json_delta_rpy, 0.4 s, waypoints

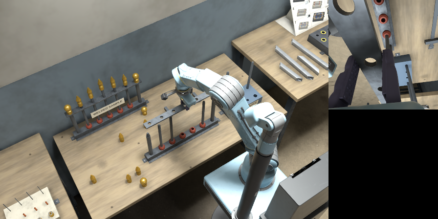R 479 130 303, 1 0 -100, 100 0 1, 32. Base. Camera -380 672 1562, 55 -28 -79, -52 -85 -6

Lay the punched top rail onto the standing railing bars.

{"arm": {"position": {"x": -28.0, "y": 14.3, "z": -8.4}, "rotation": {"roll": 0.1, "pitch": 0.3, "yaw": 0.1}, "grip": 0.00}, "base": {"forward": 0.0, "left": -0.4, "turn_left": 0.0}}
